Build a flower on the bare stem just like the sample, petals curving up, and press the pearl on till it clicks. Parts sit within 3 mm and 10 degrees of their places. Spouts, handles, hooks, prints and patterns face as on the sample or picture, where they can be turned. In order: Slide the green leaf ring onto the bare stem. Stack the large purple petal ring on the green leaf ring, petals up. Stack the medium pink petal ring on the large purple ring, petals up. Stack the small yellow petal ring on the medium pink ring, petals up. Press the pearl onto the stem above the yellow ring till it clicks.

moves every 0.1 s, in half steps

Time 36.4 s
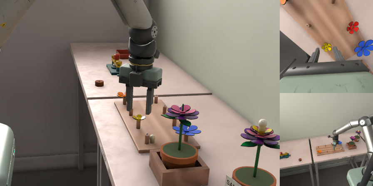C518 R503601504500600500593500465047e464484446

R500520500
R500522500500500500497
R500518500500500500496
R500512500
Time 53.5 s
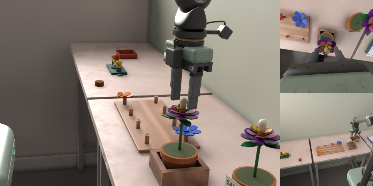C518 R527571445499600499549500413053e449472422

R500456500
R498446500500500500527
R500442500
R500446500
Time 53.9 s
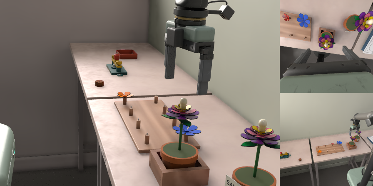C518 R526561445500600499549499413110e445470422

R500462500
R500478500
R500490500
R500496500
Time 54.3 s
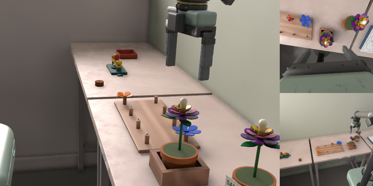C518 R526553445500600499549499413110e443469422

hold
hold
hold
hold
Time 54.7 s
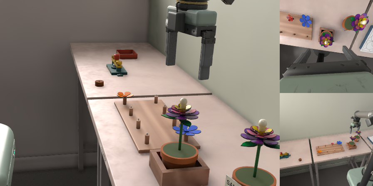C518 R526553445500600499549499413110e443469422

hold
hold
hold
hold
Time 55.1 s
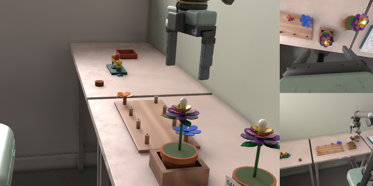C518 R526553445500600499549499413110e443469422

done
